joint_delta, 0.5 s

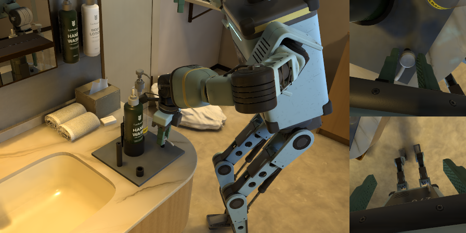R joints 137 16 -66 97 -61 115 -87, 362 -46 398, 0 0 -100, 0 -100 0, 110. L joints -47 123 54 123 85 -62 32, 427 267 46, 9 -6 -99, -53 -85 0, 30. Torso joints 434. Camera 530 1207 755, -12 -83 -55, -99 11 6

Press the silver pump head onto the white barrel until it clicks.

R503499501499501501501500 L523489521509528470490471 T499
